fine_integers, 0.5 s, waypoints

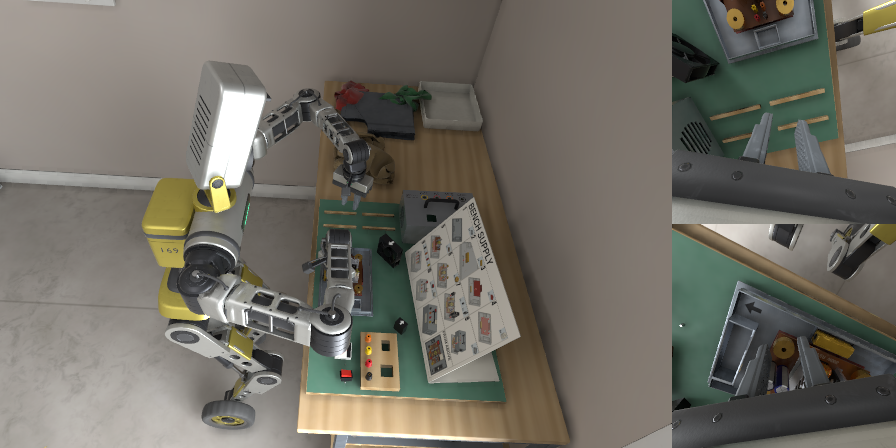R 347 -34 872, 0 0 -100, -61 79 0, 32. L 385 210 964, -1 0 -100, -88 47 1, 28. Base. Camera 310 -742 1988, 2 64 -76, 100 3 5
34720,-3388,87240,10178,-29712,-11,3228,38462,20980,96369,16175,-26875,-45,2821,0,0,0

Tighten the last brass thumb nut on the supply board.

34710,-3361,87250,24276,-19935,15,2832,38469,20950,96365,16253,-26823,-44,2821,0,3,1
